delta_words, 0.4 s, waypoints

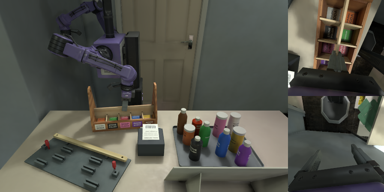R -530 346 1263, 0 100 0, 24 0 -97, 94. L -114 547 840, -15 99 -1, -11 0 99, 5. Base. Camera 640, 0 49 87, 100 1 0

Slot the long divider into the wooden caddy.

R right 0 L down 33 tipaway 0 close 5 B500500500
